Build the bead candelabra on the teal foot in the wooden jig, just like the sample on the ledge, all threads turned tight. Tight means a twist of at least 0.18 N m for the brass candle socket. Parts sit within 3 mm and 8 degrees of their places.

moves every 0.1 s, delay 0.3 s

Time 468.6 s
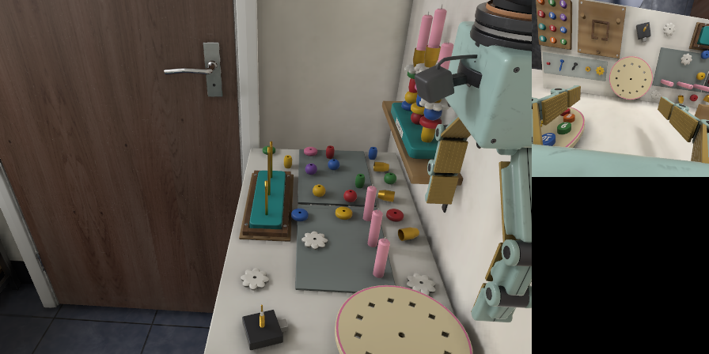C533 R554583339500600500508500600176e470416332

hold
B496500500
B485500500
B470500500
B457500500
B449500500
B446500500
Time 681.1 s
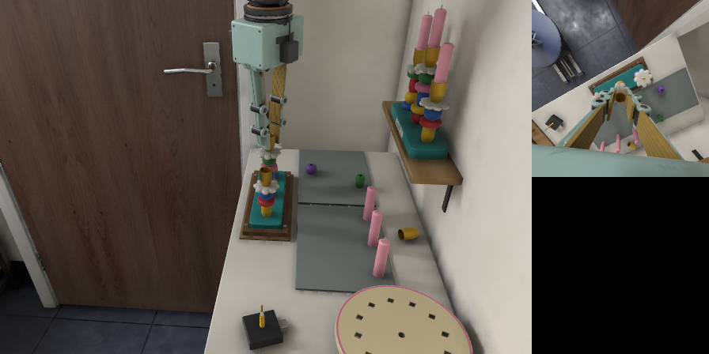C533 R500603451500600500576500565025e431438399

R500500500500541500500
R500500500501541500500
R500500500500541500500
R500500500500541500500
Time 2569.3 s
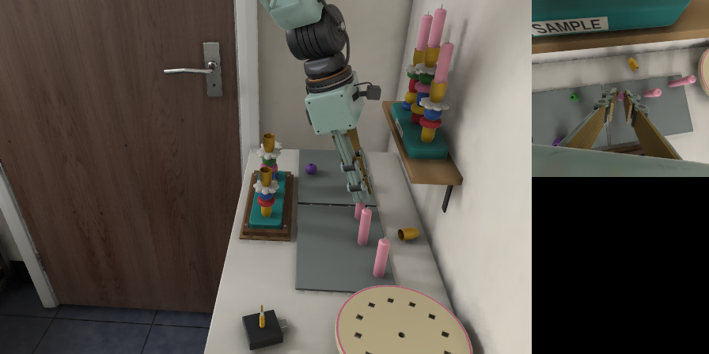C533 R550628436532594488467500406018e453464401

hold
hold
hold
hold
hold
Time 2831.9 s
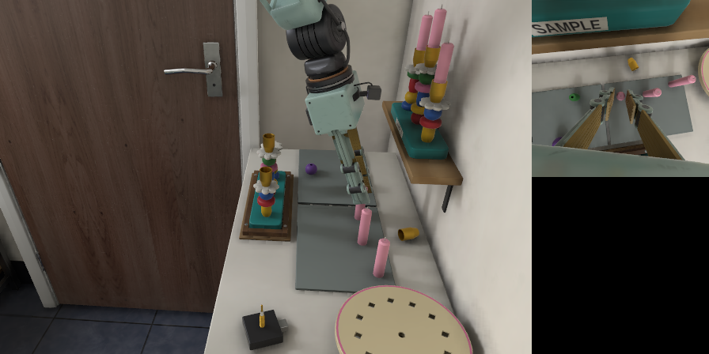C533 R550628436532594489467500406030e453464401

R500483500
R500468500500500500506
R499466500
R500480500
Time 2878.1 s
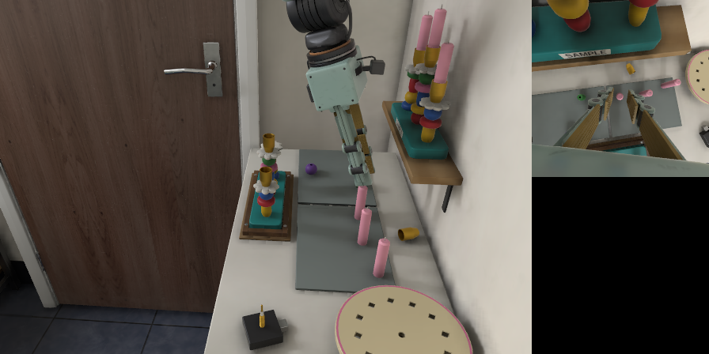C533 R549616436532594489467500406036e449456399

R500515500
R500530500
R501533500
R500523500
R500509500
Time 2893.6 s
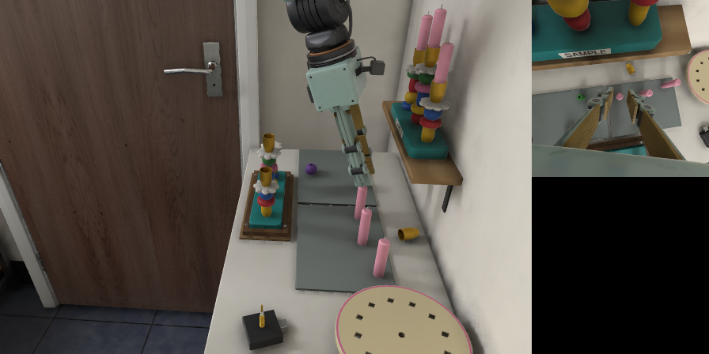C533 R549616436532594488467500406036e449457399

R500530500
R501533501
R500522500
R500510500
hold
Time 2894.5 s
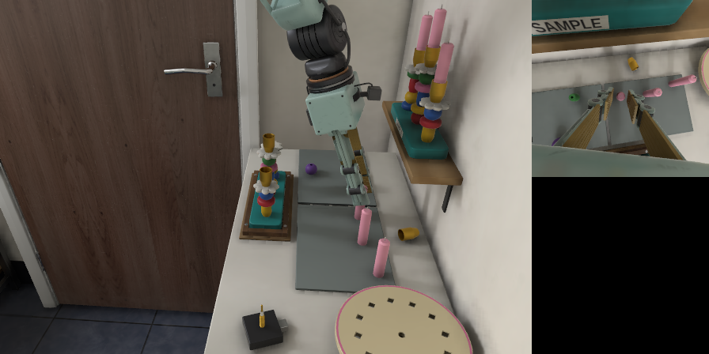C533 R550628436532594488467500406036e453464401

hold
hold
hold
hold
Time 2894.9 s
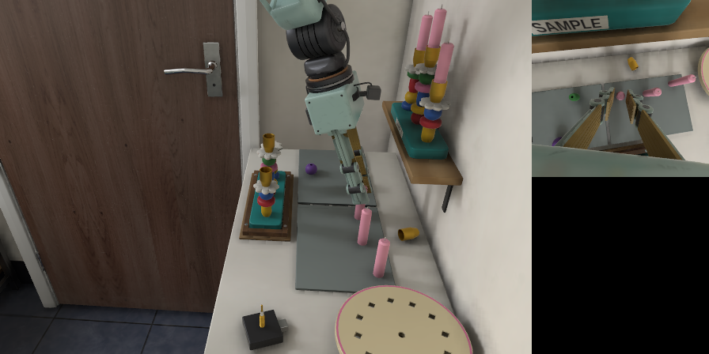C533 R550628436532594488467500406019e453464401

R500500500501500500493
R500500500501500500504
R500500500500500500500
hold
hold
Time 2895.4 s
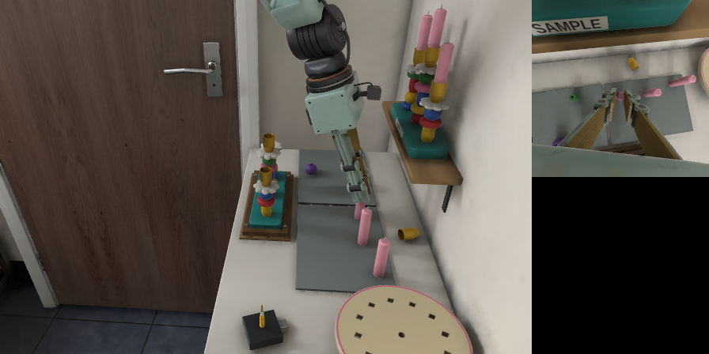C533 R550628436532594489467500406018e453464401

hold
hold
R500491500
R500484500
R499490500
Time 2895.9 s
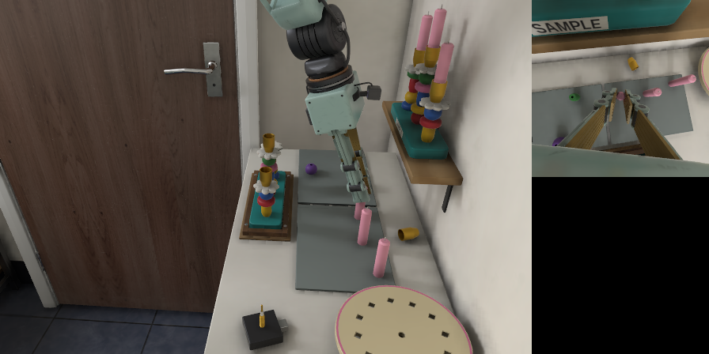C533 R550628436532594488467500406018e453464401

R500504500
R501512500
R500510500
R500506500
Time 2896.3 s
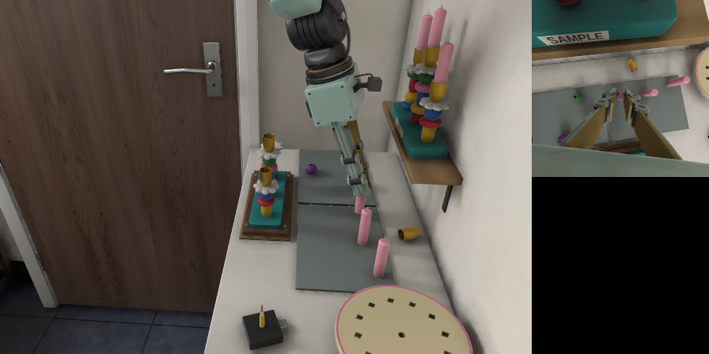C533 R549625436532594489467500406018e452462401

hold
hold
hold
R500501500500500500511
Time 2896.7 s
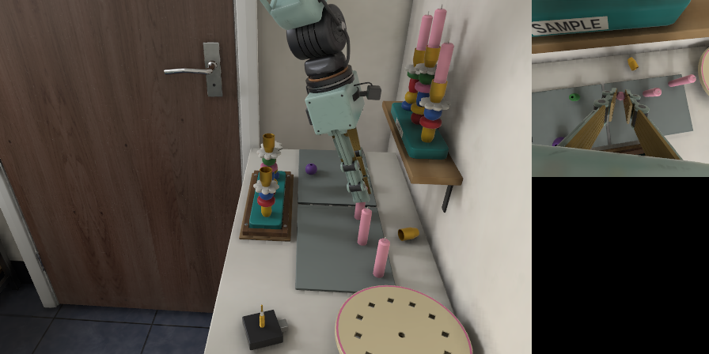C533 R549628436532594489467500406018e453464401

hold
hold
hold
hold
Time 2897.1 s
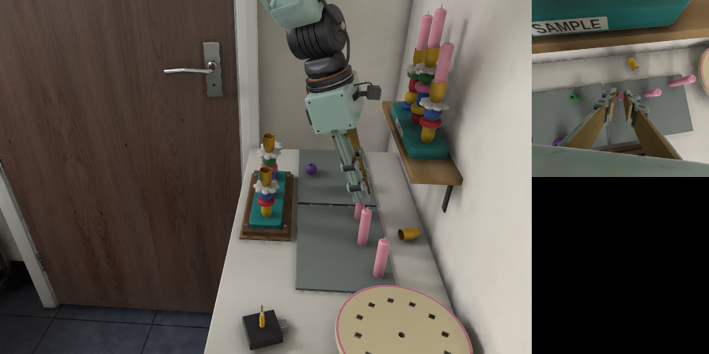C533 R550628436532594489467500406029e453464401

hold
R500483500
R500467500500500500506
R499466500
R500481500
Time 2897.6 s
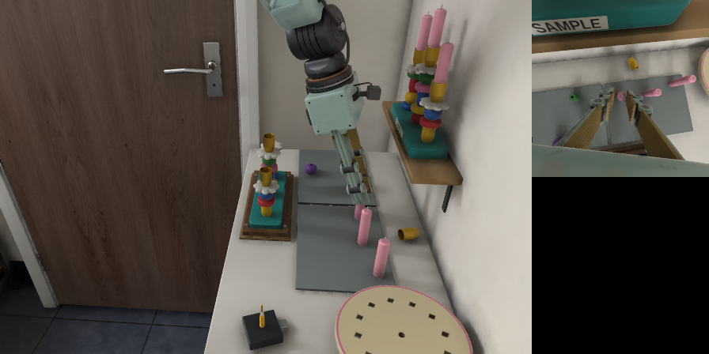C533 R550626436532594488467500406030e452462401

R500494500
hold
R501499500
hold
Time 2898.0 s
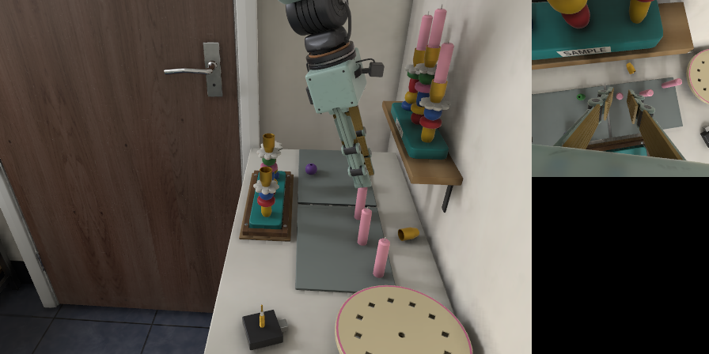C533 R549616436532594489467500406036e449456399

hold
hold
R500516500
R500530501
R501533501
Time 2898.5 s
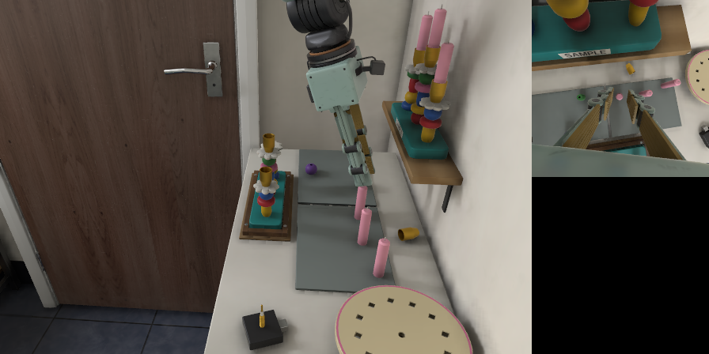C533 R549616436532594489467500406036e449456399

R499522500
R499510500
hold
hold
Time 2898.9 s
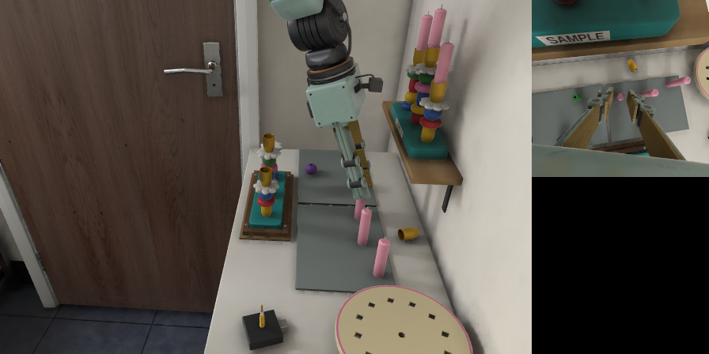C533 R550627436532594488467500406036e453464401

R500499500500500500478
hold
hold
hold
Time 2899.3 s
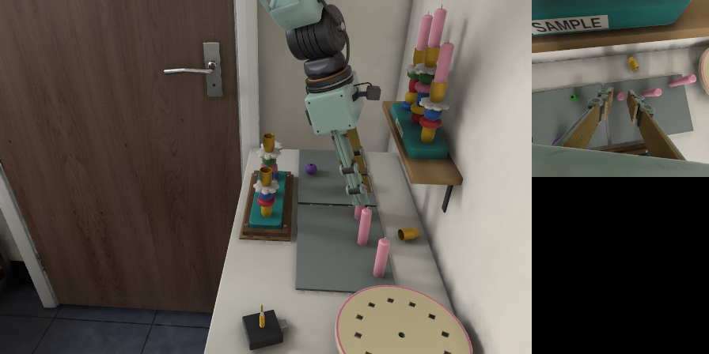C533 R549628436532594489467500406036e453464401

hold
hold
R500500500500500500493
R500500500500500500504
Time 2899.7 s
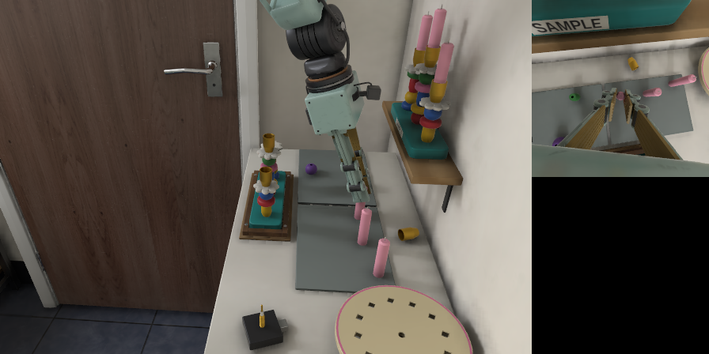C533 R549628436532594488467500406018e453464401

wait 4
R500491500
R500484500
R499490500
R500504500
R501512500
R501510500
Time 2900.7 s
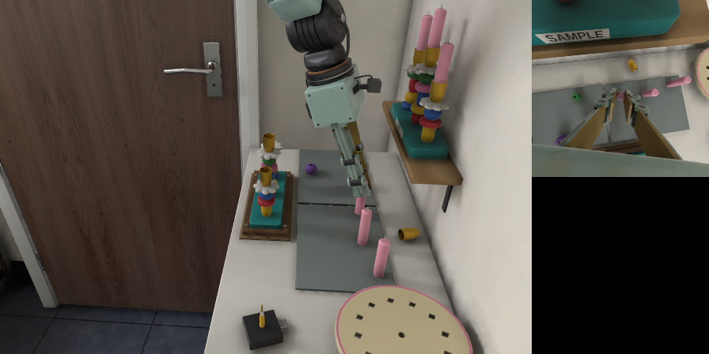C533 R549624436532594489467500406018e451461401

R500506500
hold
hold
hold
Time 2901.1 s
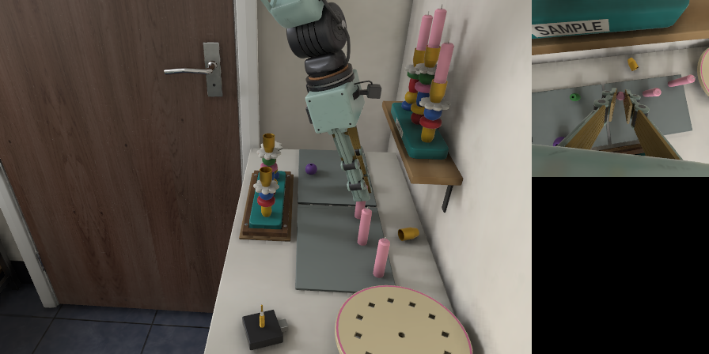C533 R550628436532594488467500406018e453464401

R500501500500500500511
hold
hold
hold
hold
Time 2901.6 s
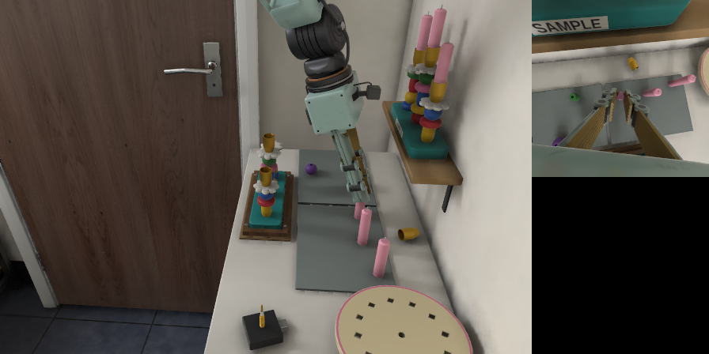C533 R549628436532594488467500406023e453464401

hold
R500483500
R500467500500500500506
R499466499
R501480500
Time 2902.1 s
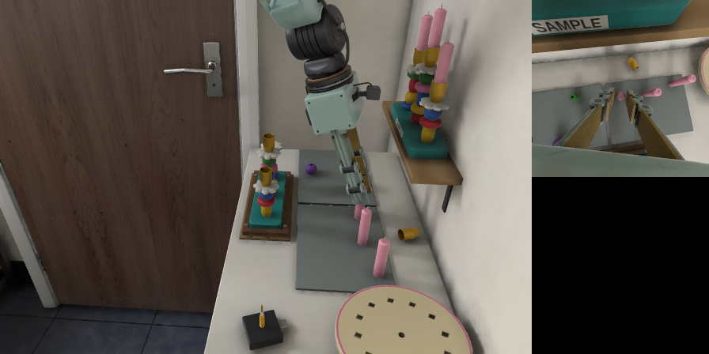C533 R549628436532594488467500406030e452462401

R501494500
R500497500
hold
hold
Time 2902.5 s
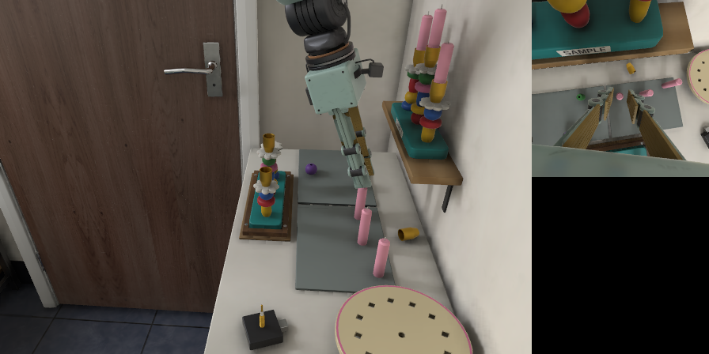C533 R550616436532594489467500406036e449456399

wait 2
R500516500
R500530500
R501533500
R500522500
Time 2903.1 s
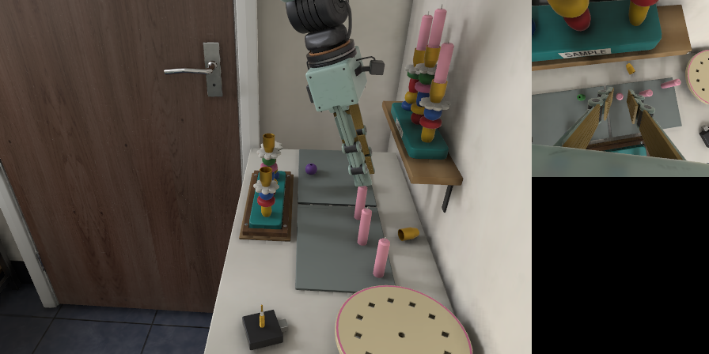C533 R549616436532594489467500406036e449458399

R500510500
hold
hold
R500499500500500500478
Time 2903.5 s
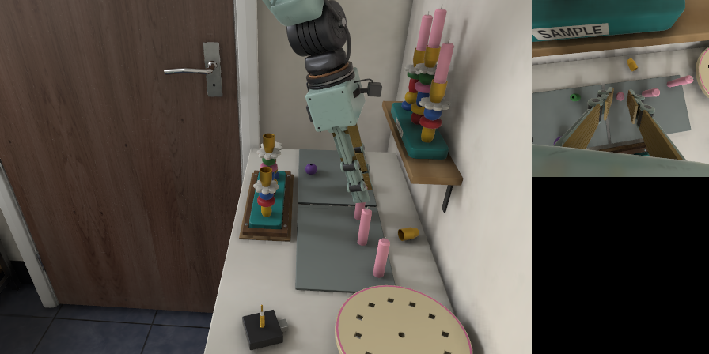C533 R550628436532594488467500406036e453464401

hold
hold
hold
hold
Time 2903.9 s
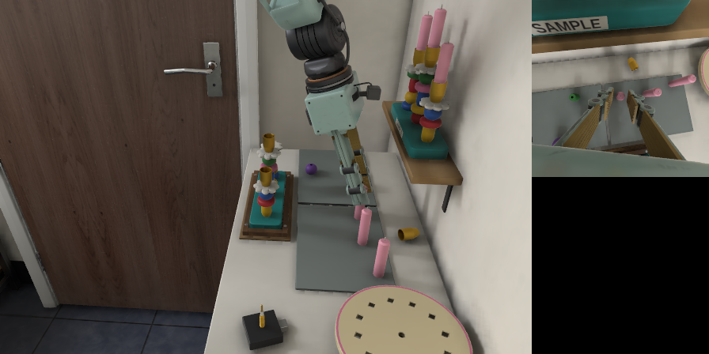C533 R550628436532594488467500406028e453464401

hold
R500500500500500500493
R500500500500500500504
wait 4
R500491500
R500484500
R500490500
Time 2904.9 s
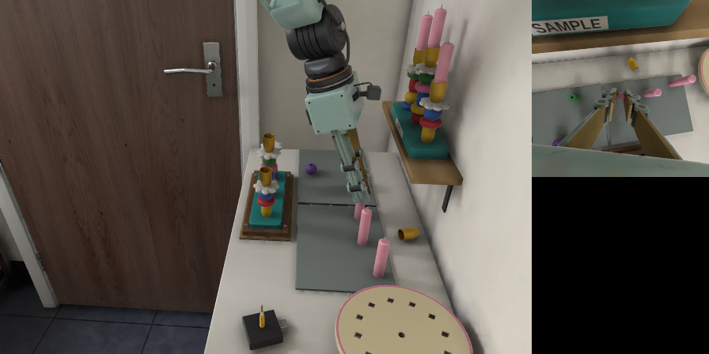C533 R550628436532594488467500406018e453464401

R501505500
R501512500
R500510500
R500506500
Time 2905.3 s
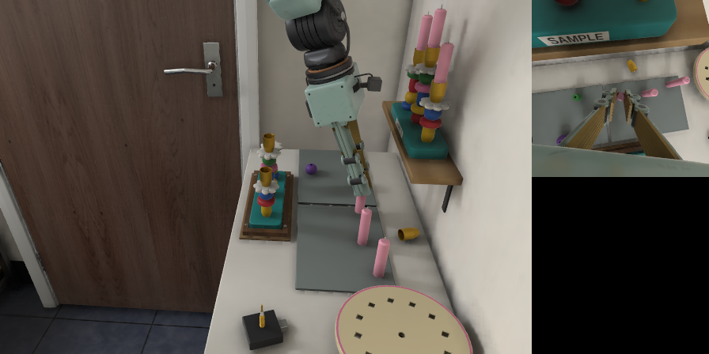C533 R550625436532594488467500406018e452462401

hold
hold
hold
R500500500500500500511
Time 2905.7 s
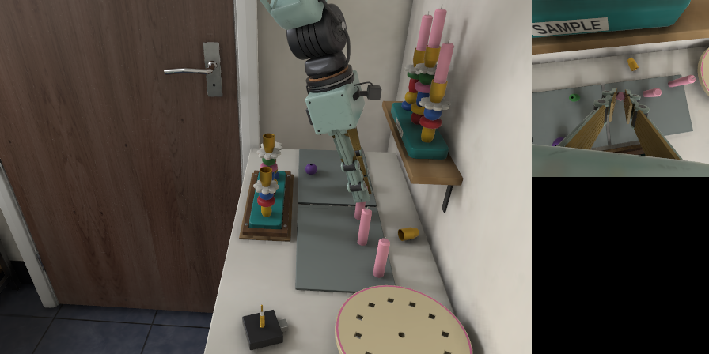C533 R550628436532594488467500406018e453464401

hold
hold
hold
hold
hold
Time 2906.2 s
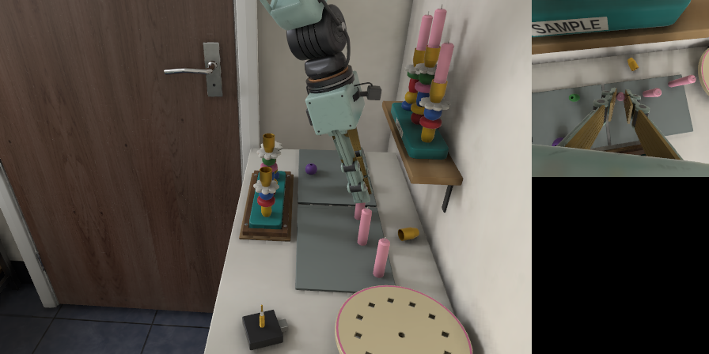C533 R550628436532594488467500406030e453464401

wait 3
R500483500
R499467500500500500506
R498466500
R500480501
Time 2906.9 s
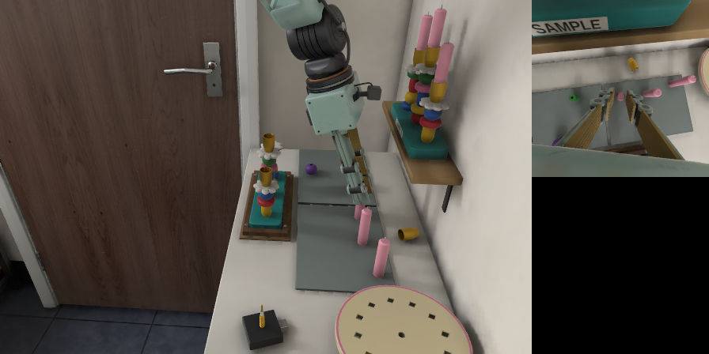C533 R550626436532594488467500406030e452463401

R500494500500500501500
R500497500
hold
hold
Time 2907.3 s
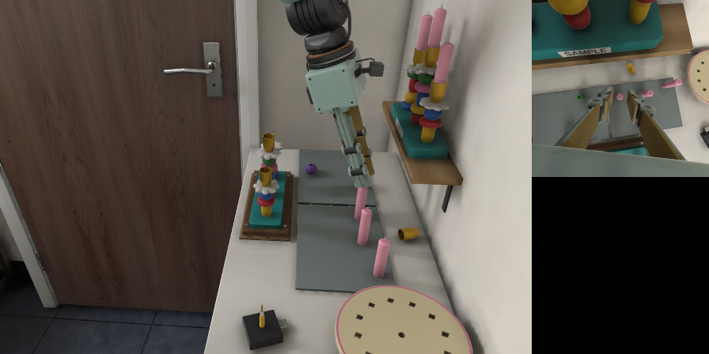C533 R549616436532594489467500406036e449456399

hold
hold
R500516500
R500530500
R501533500
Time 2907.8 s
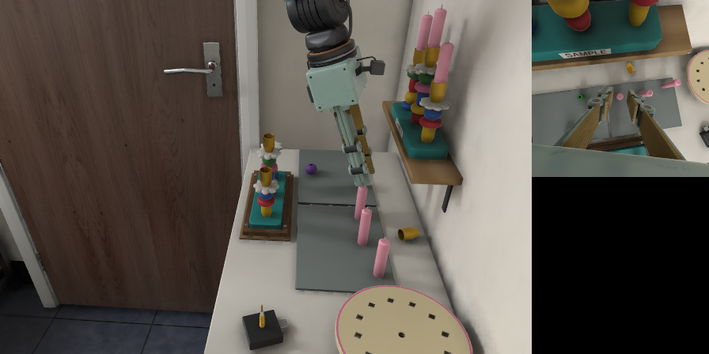C533 R549616436532594489467500406036e449456399

R500522499
R500510500
hold
hold
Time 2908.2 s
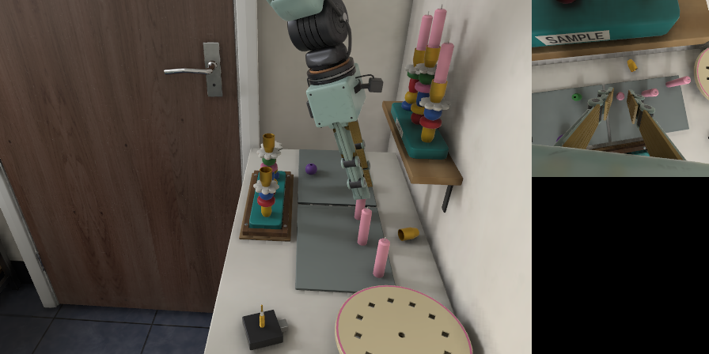C533 R550626436532594488467500406036e453463401

R499499500500500500478
hold
hold
hold
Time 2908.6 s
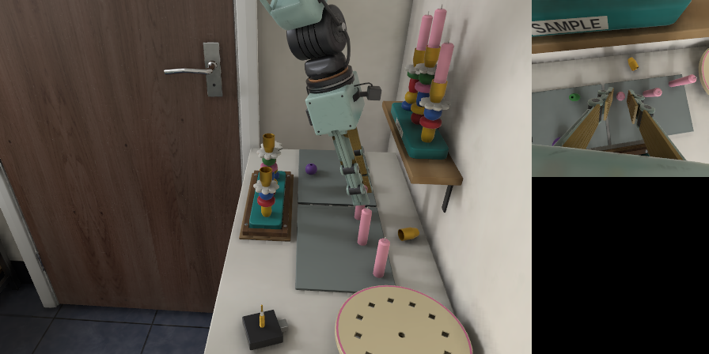C533 R550628436532594489467500406036e453464401

hold
hold
R500500500500500500493
R500500500500500500504
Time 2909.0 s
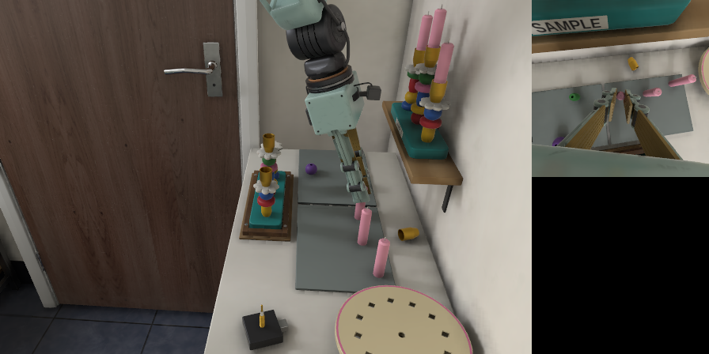C533 R549628436532594489467500406018e453464401

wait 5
R500491500
R500484500
R500490500
R500504500
R501512500
R500510500
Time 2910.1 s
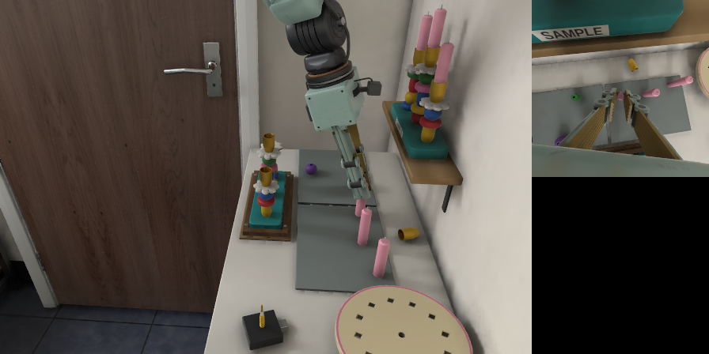C533 R549624436532594489467500406018e451461400

hold
hold
R500500500
R500501500
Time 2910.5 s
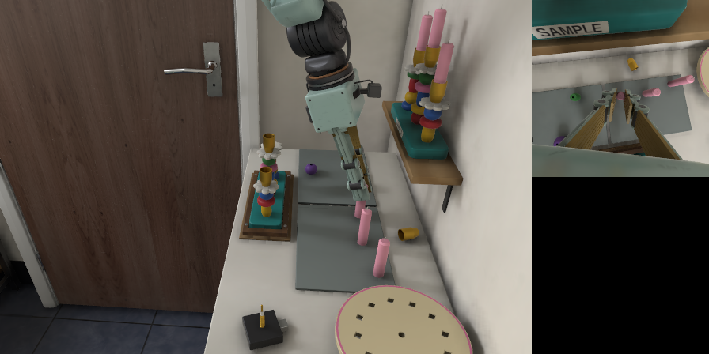C533 R549628436532594489467500406018e453464401

hold
hold
R500500500500500500511
hold
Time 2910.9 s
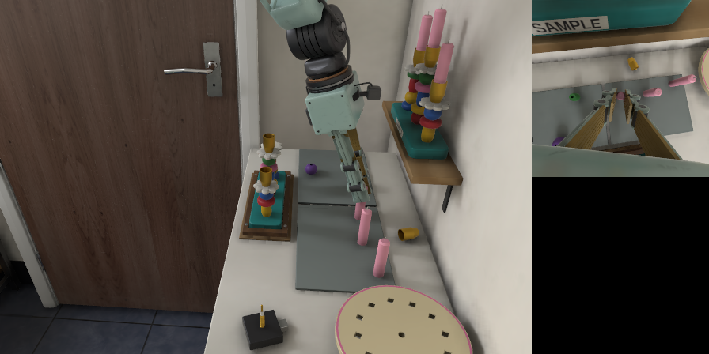C533 R549628436532594489467500406018e453464401

hold
hold
hold
hold
